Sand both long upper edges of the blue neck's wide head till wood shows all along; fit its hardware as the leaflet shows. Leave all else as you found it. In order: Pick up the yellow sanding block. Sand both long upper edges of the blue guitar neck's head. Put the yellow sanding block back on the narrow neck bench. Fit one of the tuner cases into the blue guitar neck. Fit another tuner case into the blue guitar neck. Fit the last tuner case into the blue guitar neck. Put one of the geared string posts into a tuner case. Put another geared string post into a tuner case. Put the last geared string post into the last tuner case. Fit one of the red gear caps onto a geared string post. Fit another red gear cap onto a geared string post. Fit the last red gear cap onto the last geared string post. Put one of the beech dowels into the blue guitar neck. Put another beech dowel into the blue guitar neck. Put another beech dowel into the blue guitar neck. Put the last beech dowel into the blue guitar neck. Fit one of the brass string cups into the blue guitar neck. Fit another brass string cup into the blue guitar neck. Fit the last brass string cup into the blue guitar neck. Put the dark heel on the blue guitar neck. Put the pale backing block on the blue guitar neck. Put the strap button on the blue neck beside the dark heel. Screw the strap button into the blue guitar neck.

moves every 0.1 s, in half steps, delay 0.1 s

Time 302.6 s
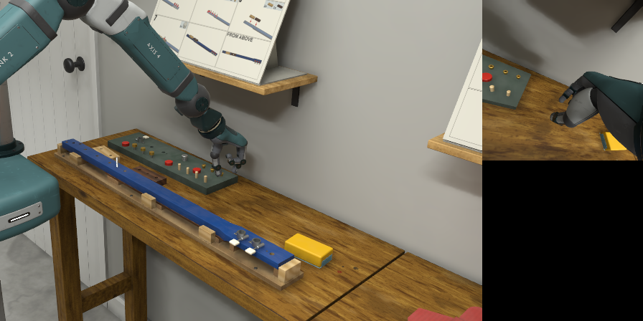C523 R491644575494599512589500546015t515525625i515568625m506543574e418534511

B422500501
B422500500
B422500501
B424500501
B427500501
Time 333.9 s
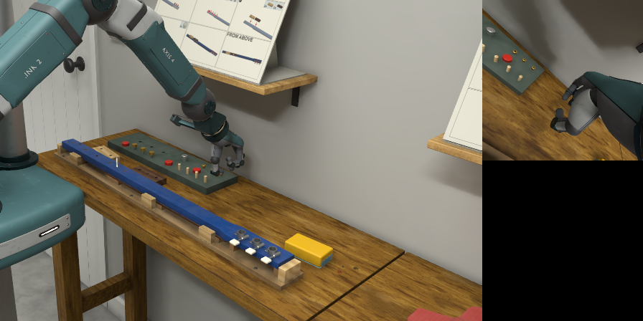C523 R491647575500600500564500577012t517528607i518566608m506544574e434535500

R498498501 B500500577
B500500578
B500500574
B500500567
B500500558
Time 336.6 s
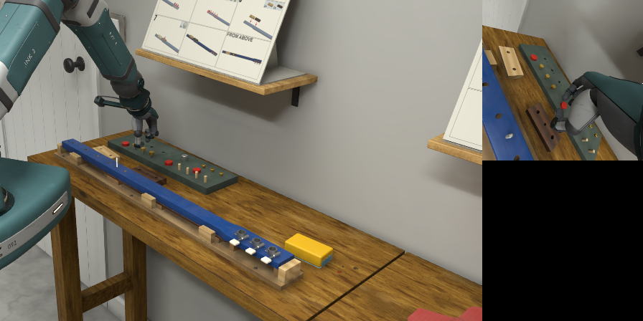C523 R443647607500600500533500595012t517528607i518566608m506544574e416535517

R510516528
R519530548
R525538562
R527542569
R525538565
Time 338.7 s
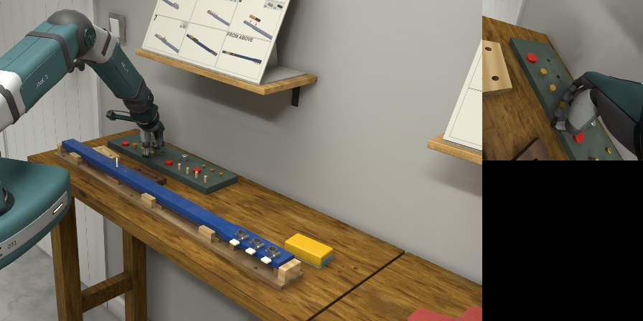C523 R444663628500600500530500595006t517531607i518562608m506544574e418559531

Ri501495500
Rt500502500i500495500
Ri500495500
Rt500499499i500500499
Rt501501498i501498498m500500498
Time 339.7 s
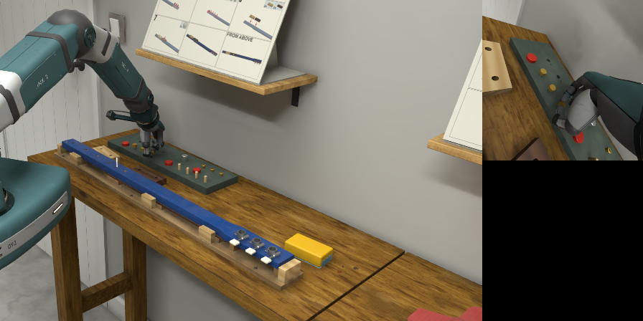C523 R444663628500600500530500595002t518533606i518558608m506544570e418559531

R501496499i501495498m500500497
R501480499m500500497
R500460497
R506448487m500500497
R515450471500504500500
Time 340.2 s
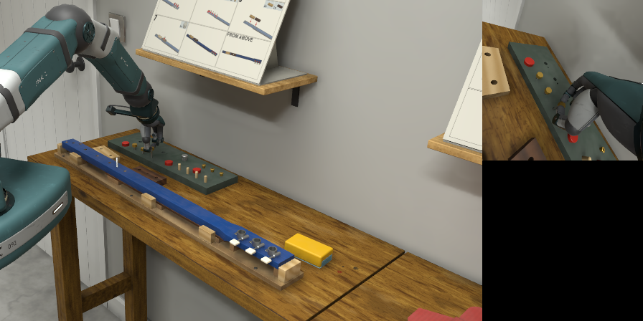C523 R445656627500600500530500595002t518533606i519558608m507544566e418554529

R535468443500508500500
R550486416500512500500m500501498
R558494401500514500500
R560494398499516501500
R560494398499516501500
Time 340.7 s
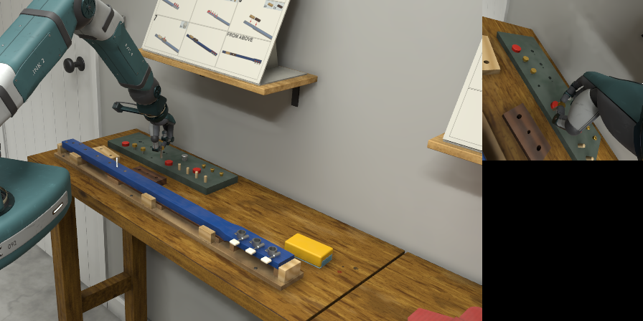C523 R456652607500600501540499592002t518533606i519558608m507545563e422540519

R562494400497518500500
R563494398499518499500
R562494397499518499500
R562490397500520500500
R562486400499520501500
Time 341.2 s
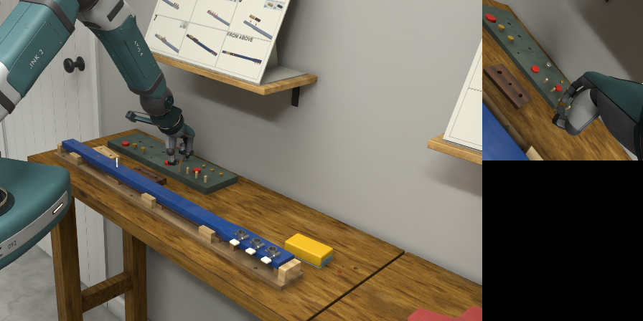C523 R471650582500600501554499584002t518533606i519558608m507545563e428530507

R560476401497520500500
R559470403497520500500
R560474401500522500500
R563488398500522500500
R564498397499522499500
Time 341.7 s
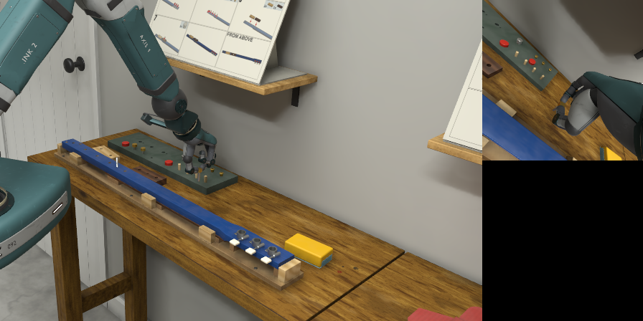C523 R486645557500600501569499572002t518534606i519558608m507545563e431523494

R564500397497524500500
R563498398500524500500
R563500395500526500500
R563500395499524499500
R563500395499524499500
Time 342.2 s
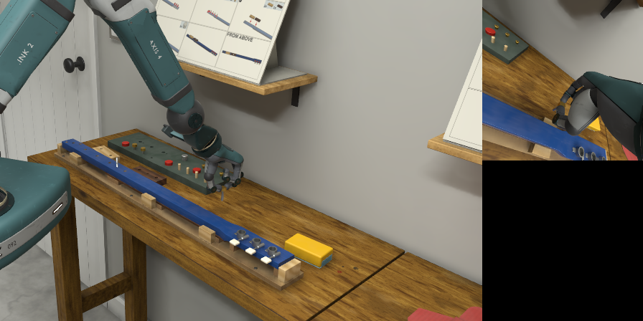C523 R502645529500600500584500554002t518534606i519558608m507545563e436521483

R563498395500526500500
R561498394500526500500
R563498393499524499500
R563500395499524499500
R560500398499524501500
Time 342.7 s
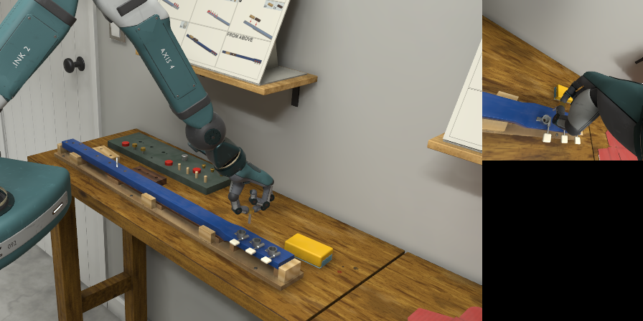C523 R516644506500600500593499536002t518534606i519558608m507545563e442521473

R554500406499522501500
R540504434499514499500
R522508463499508499500
R509508487
hold
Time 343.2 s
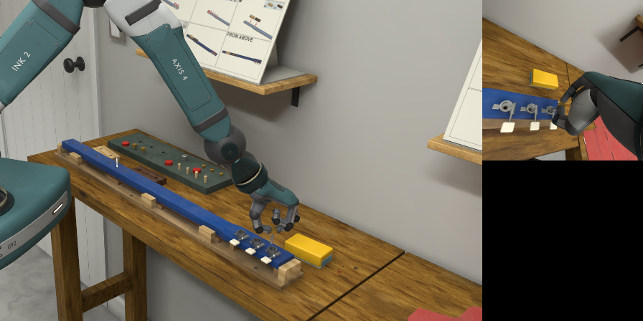C523 R525646493500600500597500525002t518534606i519558608m507545563e446523468

hold
hold
R501504501501500496500
R500512503501500493500
R499518504502500494500
R499522501
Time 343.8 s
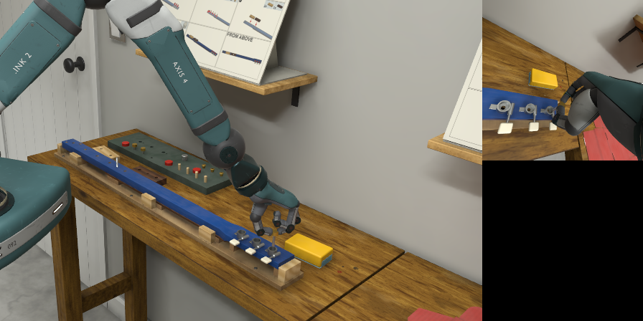C523 R525647493503600501597497525002t518534606i519558608m507545563e447524469

R500522500
R500520500
R500512500
hold
hold
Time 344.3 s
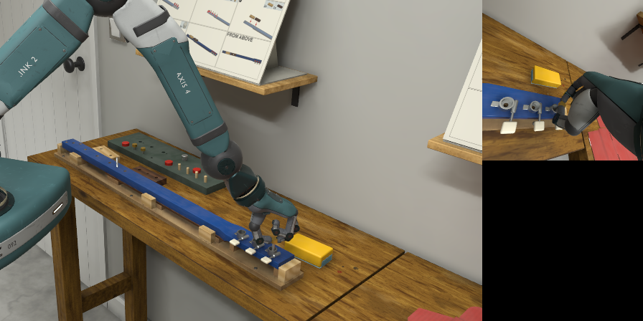C523 R525651493503600501597496525002t518534606i519558608m507545563e450526469

R500492500
R500482500
R499474499
R498474496
R501482496
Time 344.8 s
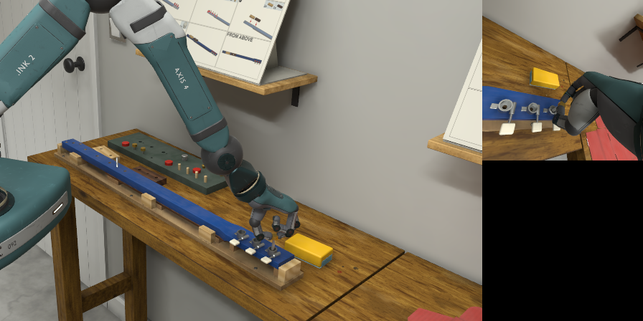C523 R525648493503600501597496525002t518534606i519557608m507545563e447524469

R502490494500502500500
hold
hold
hold
R499506504500498497500
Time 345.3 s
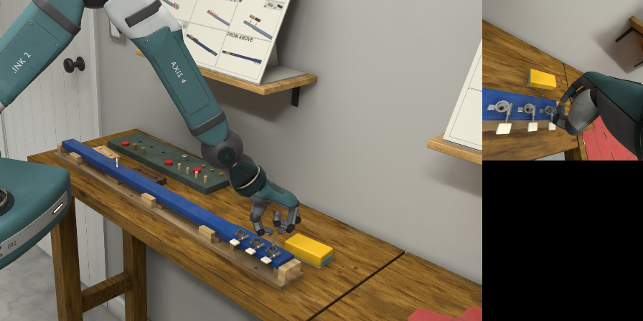C523 R525646492503600501597496524002t518534606i519557608m507545563e446523468

R499512507501498493500
R498518506
R497520503
R499518501
R501514501
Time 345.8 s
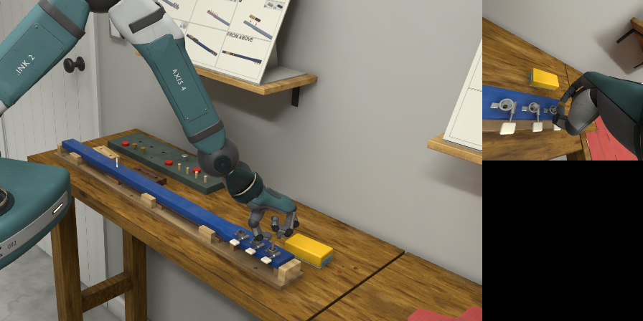C523 R525650494507600502597493525002t518534606i519557608m507545563e449525469

R499510501
hold
R499500501
R501500501
R503500500
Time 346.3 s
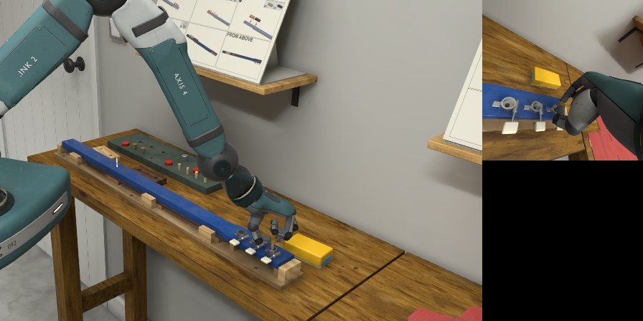C523 R525651494506600502597493525002t518534606i519557608m507545563e450526470

hold
R503500497
R501500496
R500500497
R497500500
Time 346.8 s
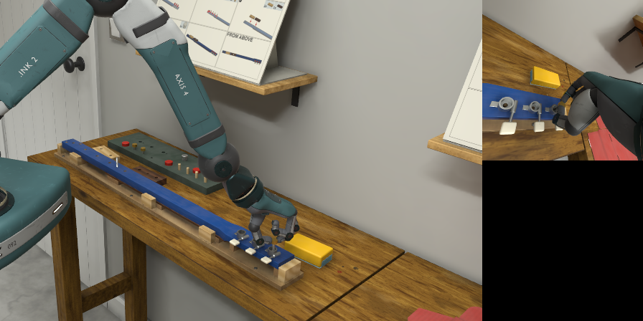C523 R525651493507600502597493525002t518534606i519557608m507545563e450526469

hold
R496500502
hold
R499500501
R501500501500500500500t500502499i501495497
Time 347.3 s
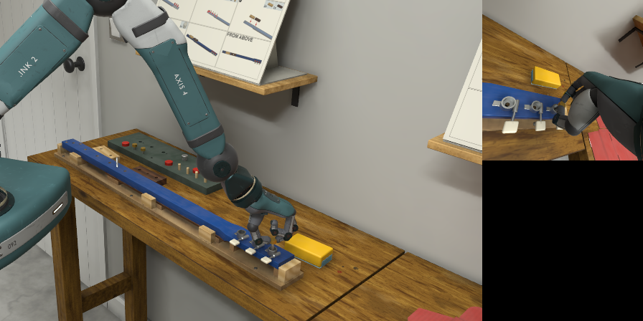C523 R525651494507600502597493525002t518534606i519557608m507545563e450526470

R503500503
R503500500
hold
R500502497
hold
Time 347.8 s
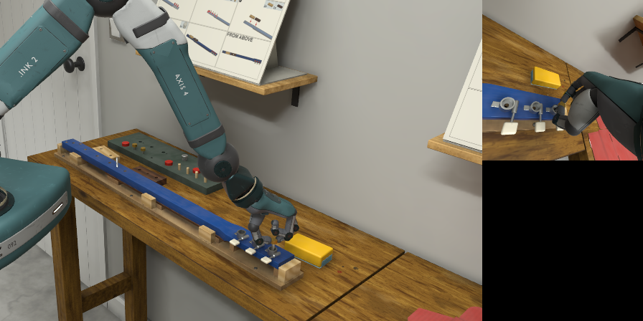C523 R525652494507600502597493525002t518533606i519557608m507545563e450526470

hold
hold
hold
R500510500
R500520500
R500516500
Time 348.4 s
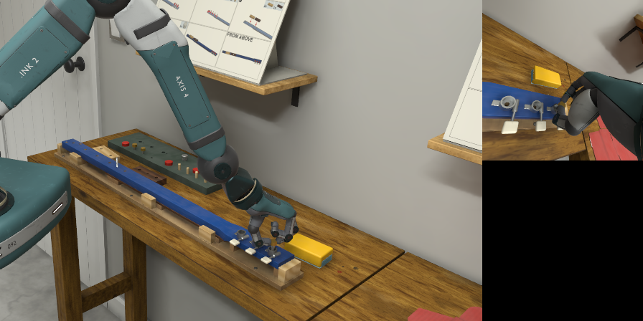C523 R525654494506600502597493525002t518533606i519557608m507545563e451528470

hold
hold
Ri501496498
Rt500501500i500499499
Rt500499500i500501500
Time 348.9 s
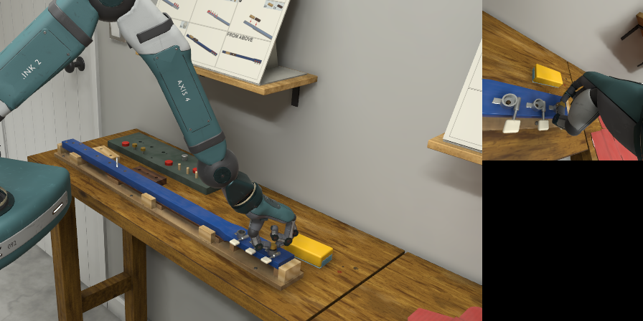C523 R525654494507600502597493525002t518533606i519558608m507545563e452528470

Rt500496501i499503500
Rt500494501i500505500
hold
Rt500499499i500504500m500499504
Rm500499506
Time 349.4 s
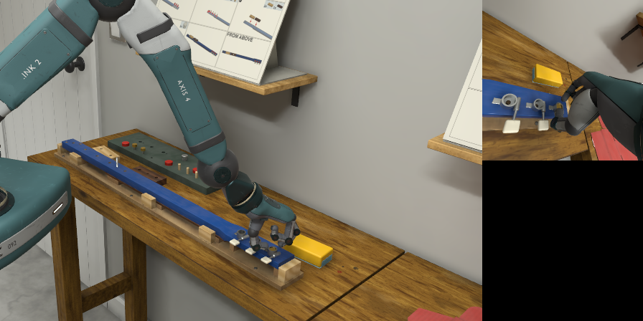C523 R525654494507600502597493525010t518528607i518564608m507544565e452528470

R499498501t500500499i499503500m500500506
R495488506500498500500m500500506
R488476519500496500500m500500505
R472480547500488500500m500499504
R455492575500482500500
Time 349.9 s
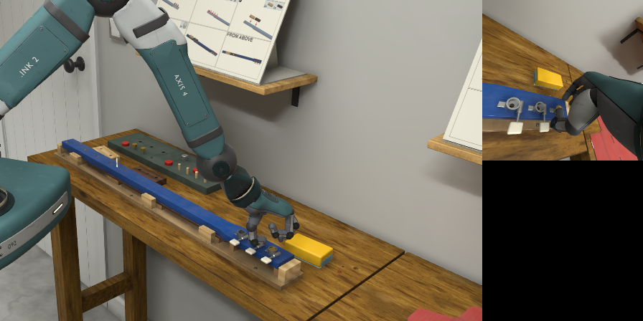C523 R522651498507600502596493529012t518528606i517566608m507544573e448526471

R446500591500478500500
R442500599499476501500m500500501
R440500599500476503500
R438500600500476503500
R440500602500476503500
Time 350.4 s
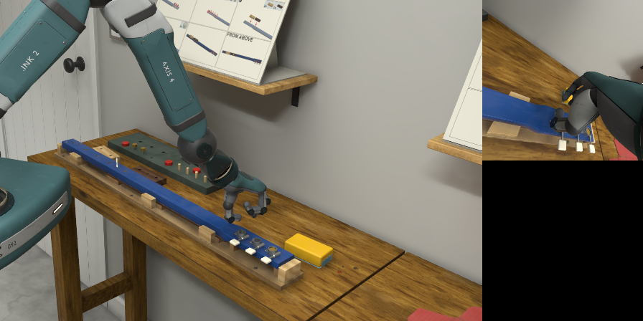C523 R507651524505600503587494550012t518528606i517566608m507543574e443524481

R441498603500474500500
R440498602500474500500
R440500602500476503500
R440500602500476503500
R440500602500476503500
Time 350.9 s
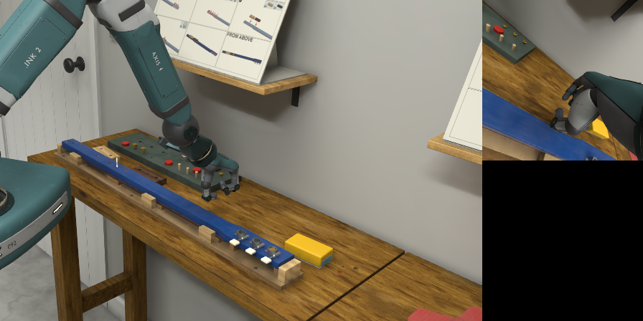C523 R494651546503600503575496566012t518528606i517566608m507543574e437525492

R438502600501478501500
R438506600501478501500
R440516599500478500500
R439524596499478501500
R439520596499480501500
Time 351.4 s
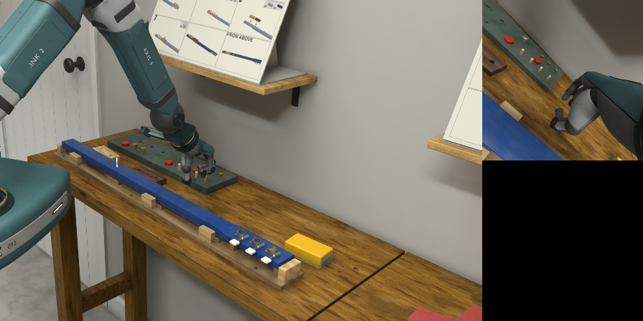C523 R479654571502600502561497579012t518528606i517566608m507543574e432531504

R440510599500480500500
R438506600500480500500
R438506597500482500500
R440504599501482501500
R440504599500484500500
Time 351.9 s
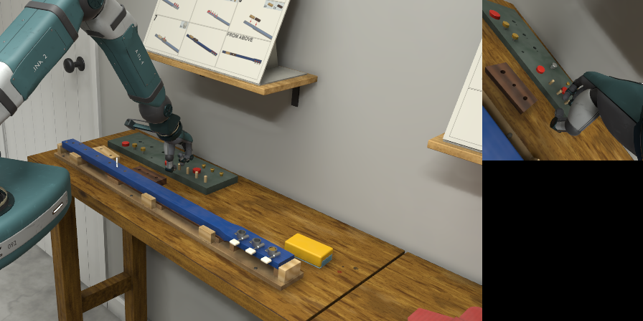C523 R464656595501600501546498589012t518528606i517566608m507543574e426538515

R440504599500484500500
R438504597500484500500
R438504597500484500500
R439504596500486500500
R442504593500488500500
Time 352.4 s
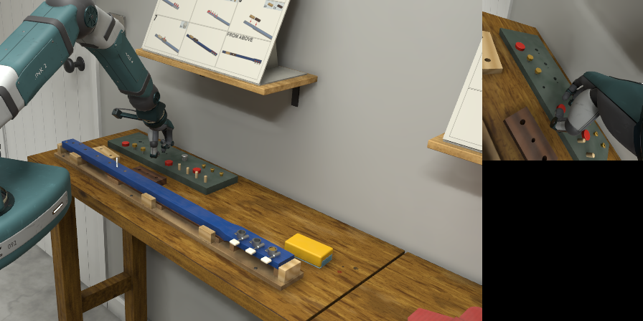C523 R448658623500600500532500595012t518528606i517566608m507543574e420550526

R446504586500488500500
R456508562500490500500
R468510536
R482506514
R493502505
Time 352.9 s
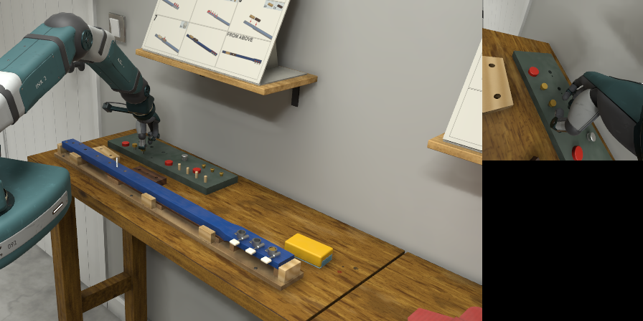C523 R440659634500600500527500596012t518528606i517566608m507543574e416561532

R497500500
hold
R499500499500498500500
R492504501
R482510503500498500500
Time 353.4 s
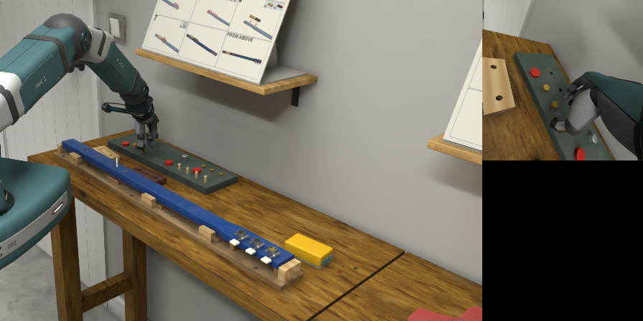C523 R439660634500600500526500597012t518528606i517566608m507543574e415561533

R485516502500498500500
R493518502
R500514500
hold
hold
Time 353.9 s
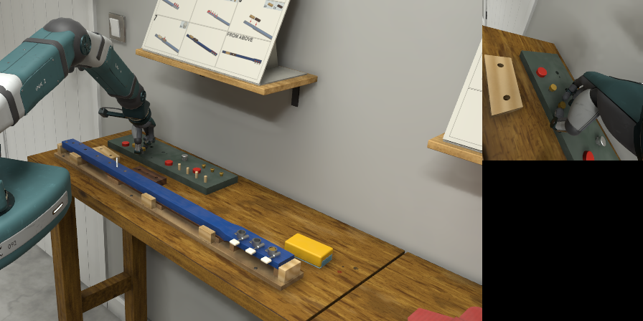C523 R437663635500600500525500597012t518528606i517566608m507543574e415563533

R499498499t500505500i501495500
hold
Ri501495500
Rt500502500i500495500
Ri500495500
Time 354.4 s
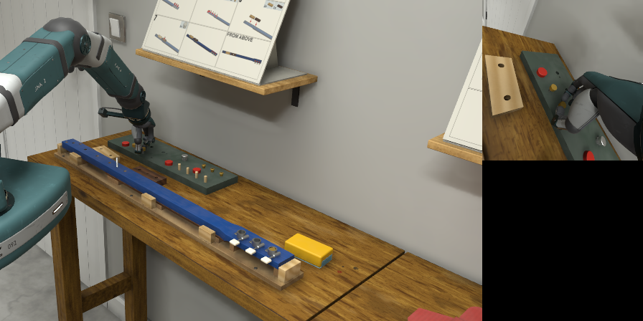C523 R437663634500600500525500597004t518533606i518560608m507543574e415563533

Rt500502500i500495500
Rt500499499i500499499
Rt500501498i500498498m500500498
Rt501502498i501497498m500500497
Rt501504499m500500497
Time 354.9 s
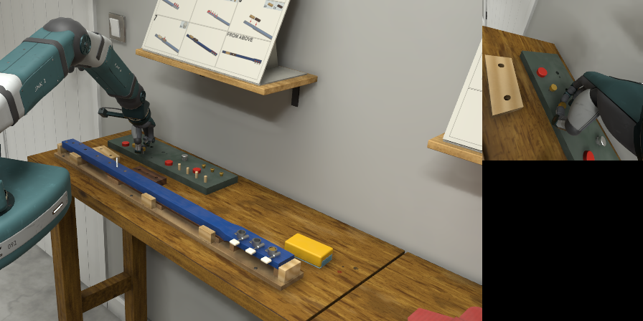C523 R437663634500600500525500597002t518533606i518558608m507543573e415563533

Ri500496498m500500497
Rt500503499i501495498m500500497
Rm500500497
R500496500i501495498m500500497
R500480500t499502499i500496498m500500497
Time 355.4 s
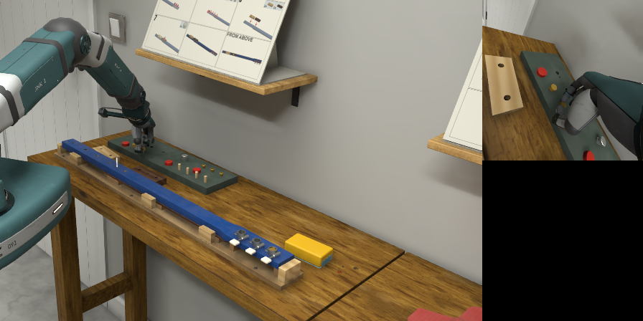C523 R437663635500600500525500597002t518534606i519558608m507543568e415563533

R501460499t499501500i500497499m500501498
R506448487
R515450471500504500500t500501499m500500501
R533466444500508500500
R549484418500512500500
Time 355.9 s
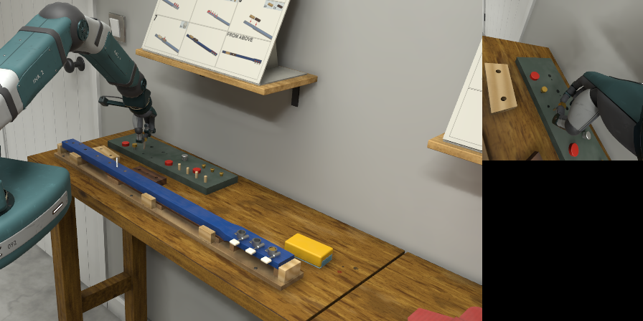C523 R440653629500600500528500596002t518534606i518558609m507544567e415552529

R559494403500514500500
R559496400500514500500t500502499i501496498
R559494400499514499500m500501499
R562494400497516500500t500503498i501495497m500501498
R562494400499518501500
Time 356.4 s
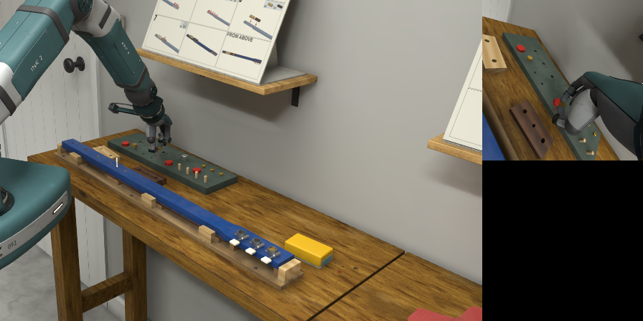C523 R456651601500600501541499591002t518534606i518558608m507545566e421538517

R562494400499518501500m500500497
R562492400499518499500
R563488398499518499500
R562480400497520500500
R559472403499520501500
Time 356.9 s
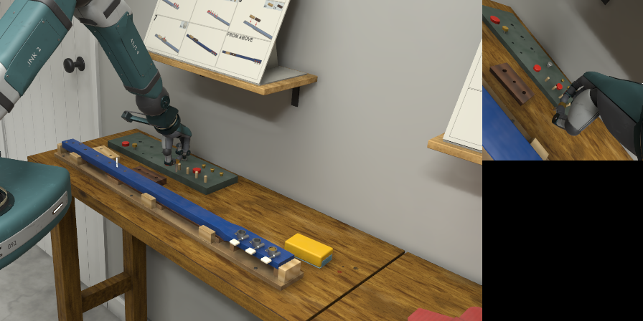C523 R469648579500600501554499584002t518534606i518558608m507544563e426528505

R560474401500520500500
R562484400499522499500
R565494400497522500500
R565498400499524501500
R563500398500524500500
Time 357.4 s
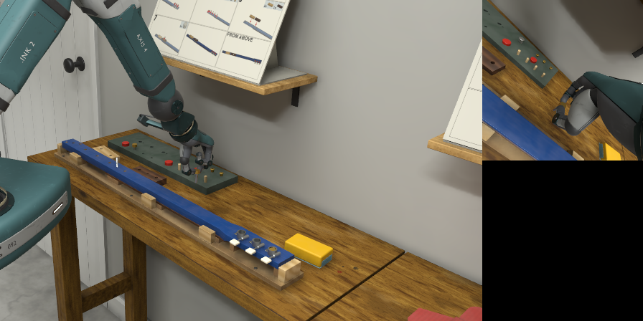C523 R484645554500600501570500572002t518534606i518558608m507544563e430522492

R562500397499524499500
R563500395499524499500
R564498397499526499500
R563500395500526500500
R563500395500526500500
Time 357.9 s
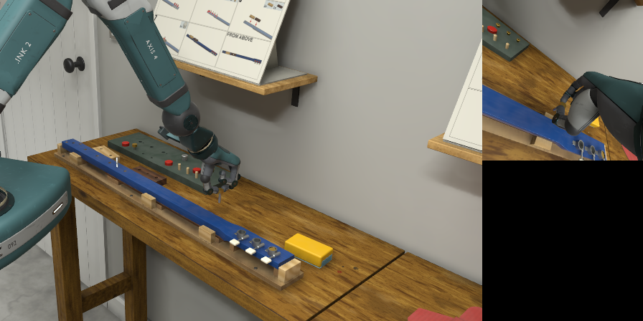C523 R499645529500600501584499555002t518534606i518558608m507544563e435520482

R563500395499526499500
R562500397497524500500
R560500398497524500500
R555500407500522500500
R540502434500516500500
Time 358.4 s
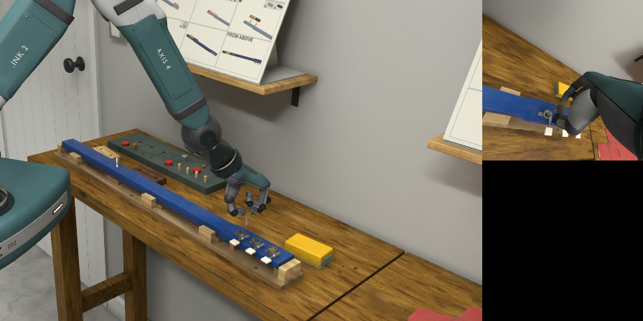C523 R515645503500600501594500534002t518534606i518558608m507544563e441520473

R523506465499508499500
R510506485
Rt500501500
Rt499500500i500497498m500500502
Rm500500503
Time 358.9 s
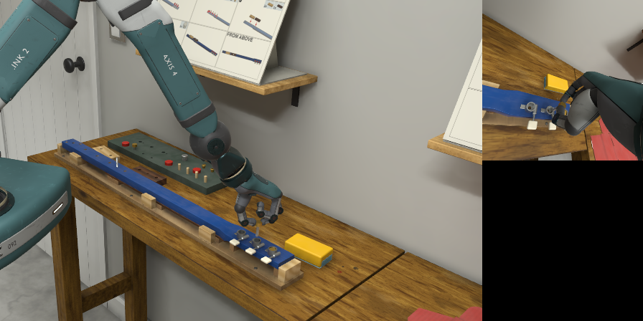C523 R517646501500600500595500532002t518533607i518558608m507544564e443521471

R500502500i501497498m500500503
R500508503500500497500t500501499m500500503
R499516504501498496500
R499520504
R497522503
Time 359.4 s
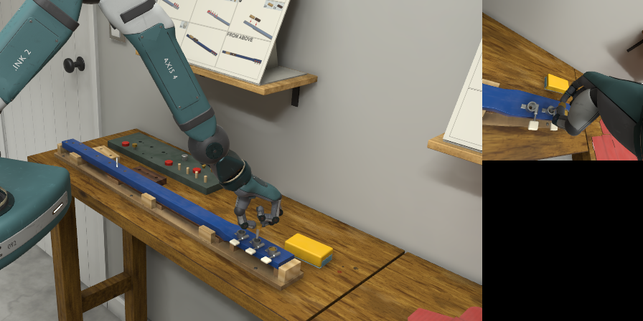C523 R517648501502600500594498533002t518533606i519558608m507544568e444523472

R499520501
R500518500
hold
R500504500
Rt500502499m500500499
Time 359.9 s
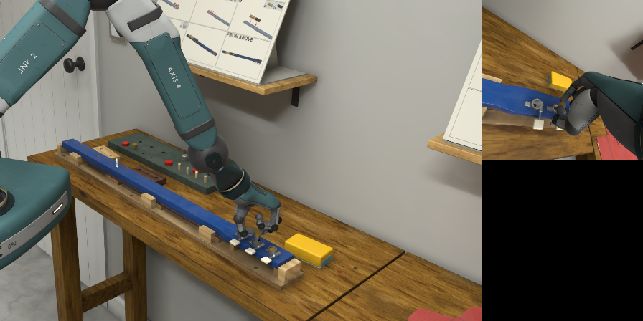C523 R517652501502600500594498533002t518533606i519558608m507544568e447525473

Ri500496498
hold
R500510500
R499518499
hold
R500506500
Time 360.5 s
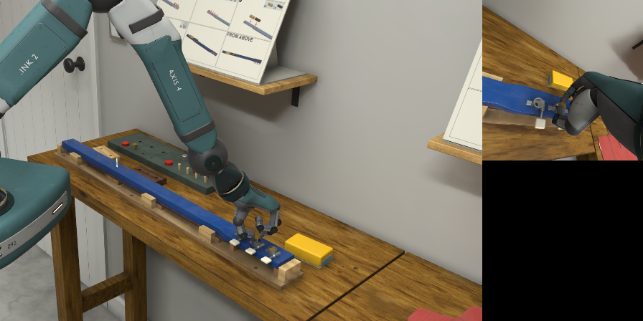C523 R517654501502600500594498533002t518533606i518558608m507544567e448526474

hold
hold
Ri501497498
Rt500501500i500499500
Rt500499500i500501500
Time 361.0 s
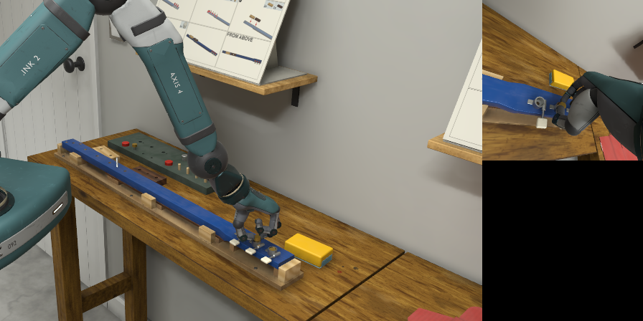C523 R517655501502600500594498533002t518533606i518558608m507544567e448526474

Rt500496500i499503500
Rt500494500i500505499
hold
Rt500499500i500504500m500500503
Rm500499505
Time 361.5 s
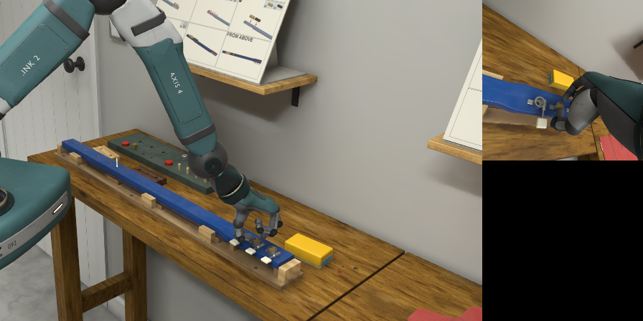C523 R517655501502600501594498533011t518528606i518563608m507544567e448526474

R500498500t499500500i499503500m500500505
R496486507500498500500m499500504
R488476519500494500500t500499500
R470480546500488500500m500500502
R455492572500482500500
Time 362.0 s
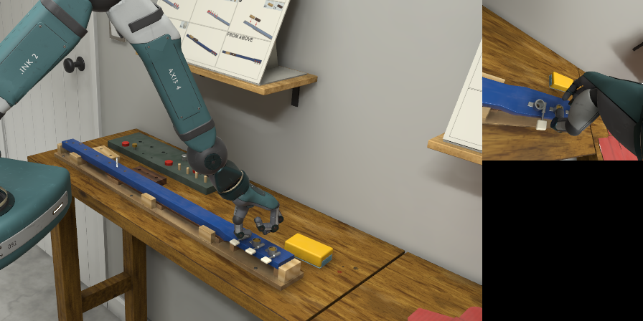C523 R514651506502600500593498537012t517528606i517566608m506544573e445524475

R446498591500476500500m500500501
R444500597500476500500
R441500600500476500500
R441500600501476501500
R440500602501476501500
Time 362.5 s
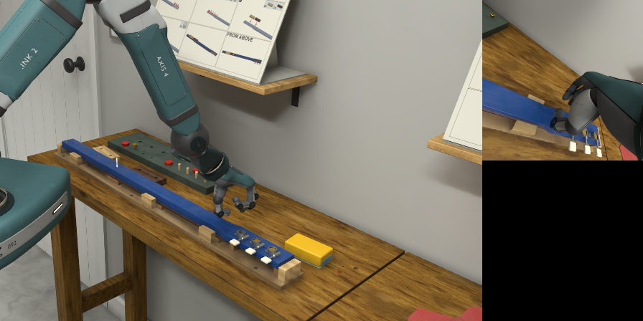C523 R502651526503600501584498554012t518528606i517566608m506544574e440523485

R440500602500476500500
R438500600500474500500
R438500600499476501500
R438500600500478503500
R438500600501478501500
